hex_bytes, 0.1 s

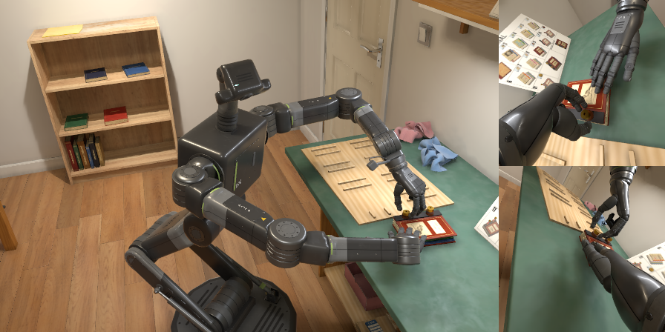R 392 962 1017, 10 97 21, 38 -23 89, 30, tips 55 104 74, 27 144 97, 4 153 102, -18 145 97, -40 123 85. L 446 895 1171, -1 100 0, -68 -1 74, 28, tips 15 -25 124, 24 -68 126, 6 -68 125, -10 -40 66, -21 -39 59. Base. Camera 955, -3 51 86, 100 6 0

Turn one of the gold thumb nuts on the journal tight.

800800800800800800D8D8008008008008008008008008008008008008008008008088038057FA8065A4B4B800800800800800800800800800800800800800800800800800800
